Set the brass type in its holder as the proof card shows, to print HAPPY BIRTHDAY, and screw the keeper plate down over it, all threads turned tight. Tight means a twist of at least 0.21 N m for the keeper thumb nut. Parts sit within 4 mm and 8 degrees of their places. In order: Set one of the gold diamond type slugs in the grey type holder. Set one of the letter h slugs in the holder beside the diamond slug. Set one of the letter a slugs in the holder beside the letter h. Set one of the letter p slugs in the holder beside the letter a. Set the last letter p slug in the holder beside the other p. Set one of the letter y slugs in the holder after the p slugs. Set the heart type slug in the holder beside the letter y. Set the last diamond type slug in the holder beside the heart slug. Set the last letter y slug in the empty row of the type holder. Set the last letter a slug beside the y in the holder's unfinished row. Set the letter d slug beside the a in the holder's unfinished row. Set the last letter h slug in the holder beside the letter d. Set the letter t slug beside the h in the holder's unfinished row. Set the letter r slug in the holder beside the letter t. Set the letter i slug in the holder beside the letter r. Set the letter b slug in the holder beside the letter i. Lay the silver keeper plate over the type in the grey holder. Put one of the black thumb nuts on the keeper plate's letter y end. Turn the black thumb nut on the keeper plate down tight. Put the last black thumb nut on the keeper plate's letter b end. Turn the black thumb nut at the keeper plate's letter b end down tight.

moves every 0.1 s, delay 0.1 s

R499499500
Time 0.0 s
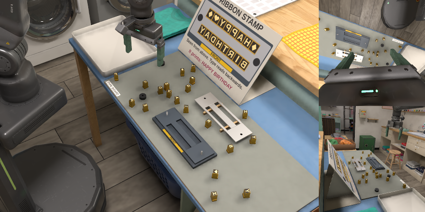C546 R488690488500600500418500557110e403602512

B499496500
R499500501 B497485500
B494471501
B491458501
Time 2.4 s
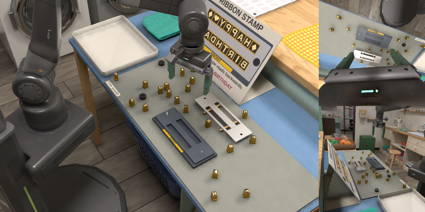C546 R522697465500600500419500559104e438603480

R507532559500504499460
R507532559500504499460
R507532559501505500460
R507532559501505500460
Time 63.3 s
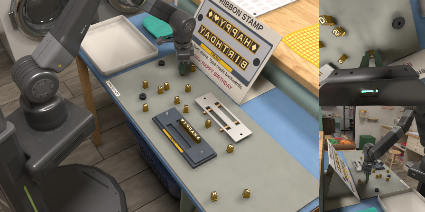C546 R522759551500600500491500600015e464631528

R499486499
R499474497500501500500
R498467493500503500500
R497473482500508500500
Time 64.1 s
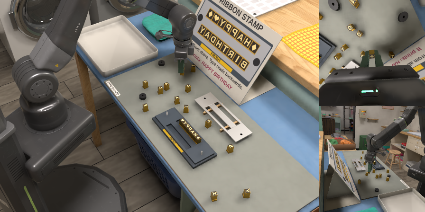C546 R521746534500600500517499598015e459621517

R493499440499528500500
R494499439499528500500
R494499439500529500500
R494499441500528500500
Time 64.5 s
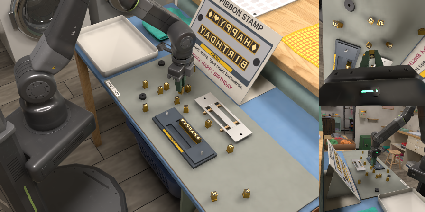C546 R519746508500600500557499582015e459617504

R494499445499526500500
R495499456499521500500
R496499468499515500500
R497500482499508500500
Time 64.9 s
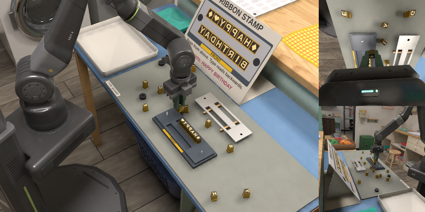C546 R517746487500600501582500557015e459615493

R499502493500503500500
R499508499500501500500
R499513500
R499512500
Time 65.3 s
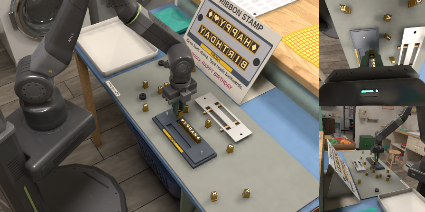C546 R517748483500600500585500553015e461615491

R500508500
R499504500
hold
hold
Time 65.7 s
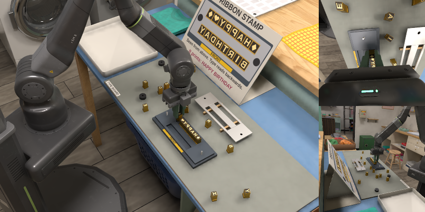C546 R517752483500600500585500553015e464618491

R500500499
R501502498
R500503498
R499504500
R499504500
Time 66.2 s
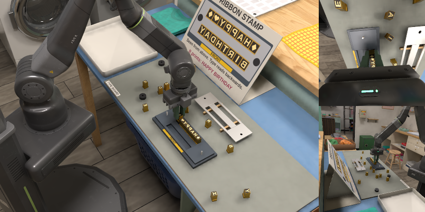C546 R517753483500600500585500553015e465618491

R499505500
R499504500
R499503500
hold
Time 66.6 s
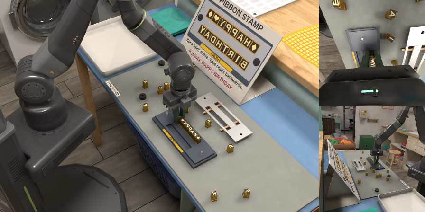C546 R517755483500600500585500553015e466619491

hold
hold
R499500500500500500511
hold
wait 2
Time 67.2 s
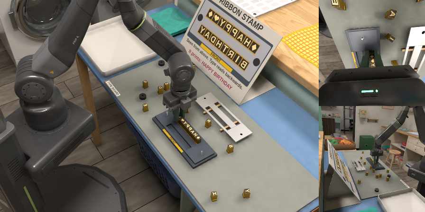C546 R517756483500600500585500553023e467620491

R499497500
R499495500
R499491500
R500487500
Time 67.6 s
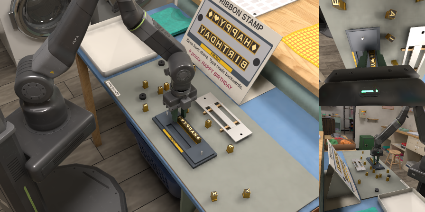C546 R517755483500600500585500553026e466619491

R503488495500501500500
R507493486500502500500
R514497475500504500500
R522499464500506500500
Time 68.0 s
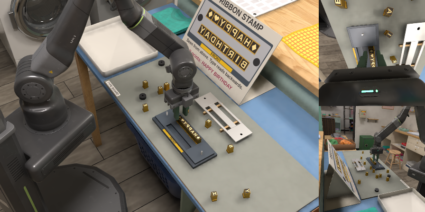C546 R519751480500600500586500552026e464618489

R528499457500508500500
R530499453500508499500
R530500451499508499500
R530500451499509500500
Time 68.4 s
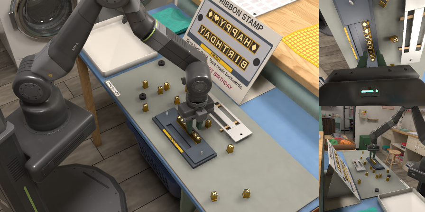C546 R531750463500600501591500542026e471623480

R531499451500509500500
R531499451500508500500
R531499451499508499500
R531499452499508499500
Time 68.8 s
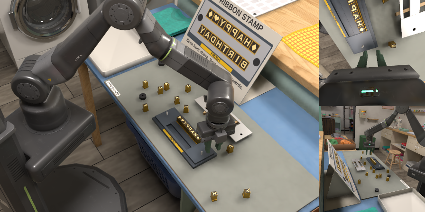C546 R545751441499600501595500531026e479632468

R530499452500508500500
R530500452500509500500
R528500456499508499500
R523499463499506499500
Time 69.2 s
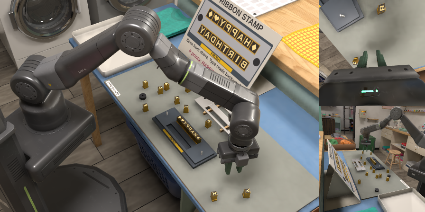C546 R559751420499600501598501518026e487645457

R516499473500505499500
R509500485
R504502494499501500500
R501505499499500500500
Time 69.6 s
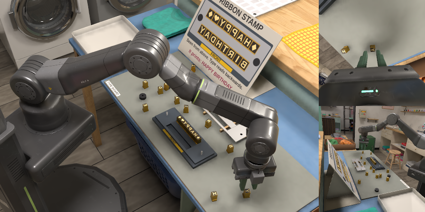C546 R566751408500600501599500511026e492656450

R500506500
R499505501
R499503501
hold
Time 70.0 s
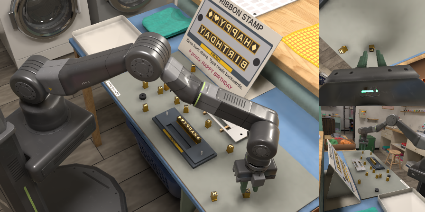C546 R567753407500600500599500511026e493657450

hold
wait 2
R499504500
R499509500
R499512501
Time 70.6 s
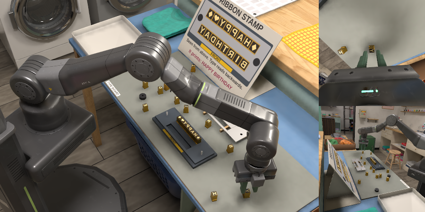C546 R567754407500600500599500511026e493658450

R499511501500500500474
R499507500
R500502500
hold
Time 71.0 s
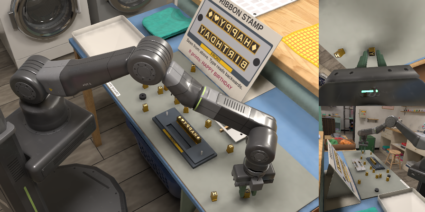C546 R567759407500600500599500511026e494660449

R499500501
hold
hold
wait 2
R499494500
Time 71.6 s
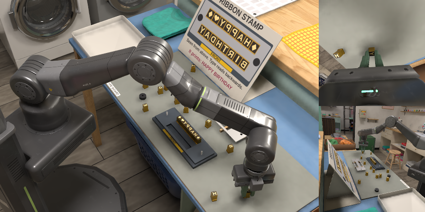C546 R567759407500600500599500511015e494660449

R499486501
R498473502
R495466505
R488473513500498500500
